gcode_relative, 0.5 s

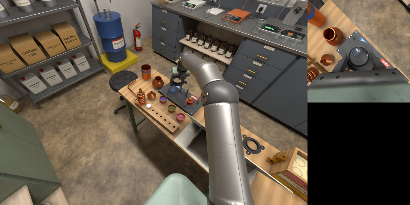R 567 561 159, 22 26 -94, 76 -65 0, 69. Base. Head 46 53. Camera -16 204 765, 42 43 -80, 71 -70 0

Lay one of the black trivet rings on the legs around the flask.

G91 G1 X-0.6 Y19.0 Z-13.2 A0.0 B0.0 C0.0 S58.5
